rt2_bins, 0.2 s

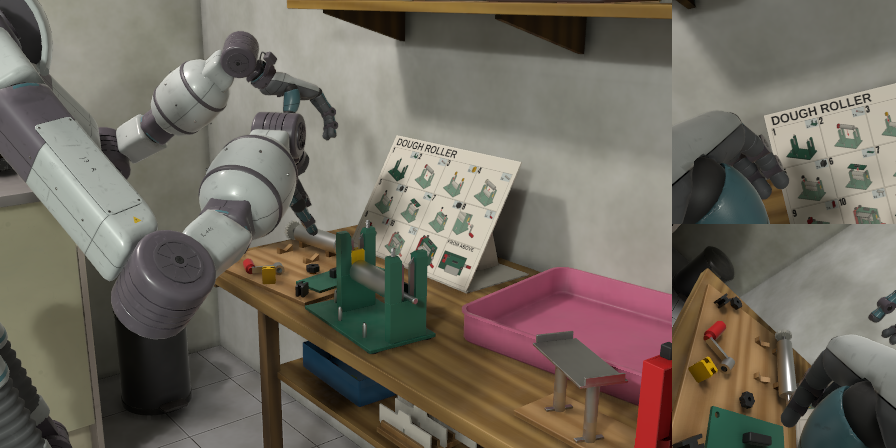R 597 -67 977, 43 1 -90, 13 99 7, 27, tips 21 25 153, 22 90 155, 9 54 93. L 721 205 1097, 21 -27 -94, -93 -36 -10, 72, tips 21 -12 153, 29 -104 154, 6 -105 154. Camera 59 -1564 1433, 36 89 -28, 93 -38 -1

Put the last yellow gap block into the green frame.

0 113 158 116 126 133 113 198 128 128 128 128 128 128 128 128 128 128 128 128 128 128 128 101 128 128 128 128 128 128 128 128 128
